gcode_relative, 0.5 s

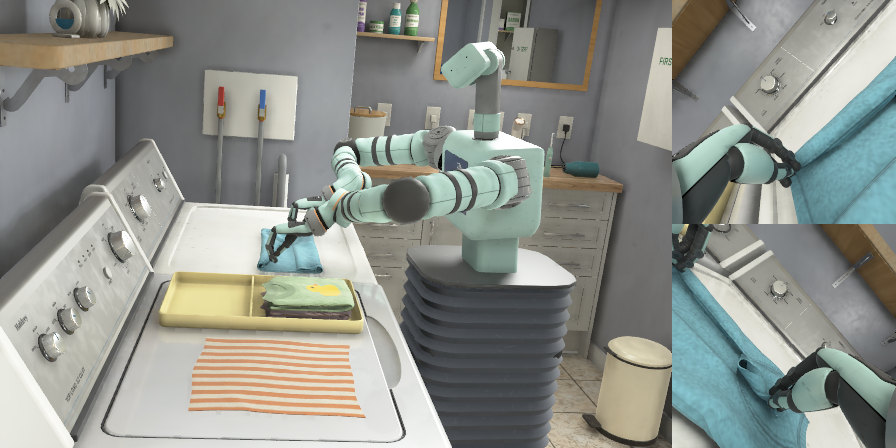R 478 -123 14, 34 -1 -94, 94 -5 34, 0, tips 13 35 105, 18 44 106, 3 37 105. L 547 106 10, 34 -1 -94, -94 5 -34, 0, tips 13 -44 103, 22 -43 104, 4 -36 101. Base. Camera 676 1701 529, -16 -95 -26, -99 15 8

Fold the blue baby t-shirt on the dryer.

T2 G91 G1 X1.2 Y-5.8 Z10.2 A0.0 B6.1 C0.0 S23.9
T2 M100 (thumb) -0.2 15.9 -1.0
T2 M100 (index) 0.6 -14.4 0.1
T2 M100 (middle) -0.3 -12.8 0.0
